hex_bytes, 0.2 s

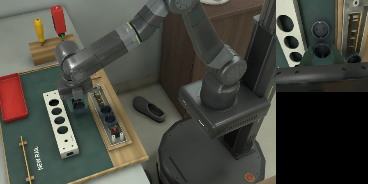R -205 852 778, 0 100 0, 92 0 38, 41. Camera 910, 0 71 71, 100 0 0

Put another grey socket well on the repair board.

7FB7FE884800800800B3A
